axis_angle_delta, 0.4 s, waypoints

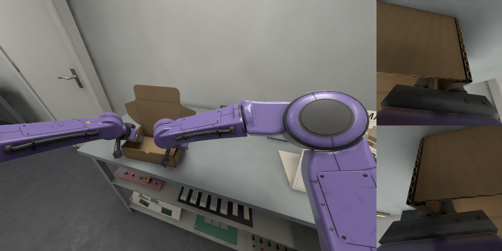R 547 -19 29, 52 -23 -82, 31 95 -7, 17. L 615 198 27, 56 -12 -82, 31 95 7, 36. Base. Camera 136 -8 454, 80 -8 -60, -10 -100 0

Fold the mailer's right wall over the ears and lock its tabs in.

right position: 0.0 0.0 0.1; rotation: 0.29 -0.95 0.09 0.8; gripper: 1.4
left position: 0.2 0.0 -0.2; rotation: -0.60 -0.80 -0.08 0.2
base: 0.0 0.0 0.0
